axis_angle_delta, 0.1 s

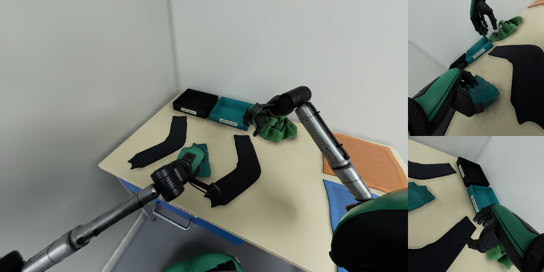R 501 -332 931, -1 0 -100, 100 8 -1, 45, tips 15 17 124, 21 77 125, 5 77 125, -12 78 121, -27 79 109. L 415 -92 871, 25 -15 -96, -79 54 -29, 46, tips 15 -16 124, 21 -77 125, 4 -77 125, -12 -77 122, -27 -79 109. Base. Head -15 40. Camera 122 -22 1331, 68 -20 -71, -26 -97 2

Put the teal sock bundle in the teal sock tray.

right position: 0.0 0.0 0.0; gripper: 4.5; thumb: 0.0 0.0 0.0; index: 0.0 0.0 0.0; middle: 0.0 0.0 0.0; ring: 0.0 0.0 0.0; little: 0.0 0.0 0.0
left position: -0.4 1.5 2.9; rotation: 0.53 0.78 0.34 1.6; gripper: 4.6; thumb: 0.0 0.0 0.1; index: 0.0 -0.1 0.0; middle: 0.0 0.0 0.0; ring: 0.0 0.0 0.0; little: 0.0 0.0 0.0
base: 0.0 0.0 0.0
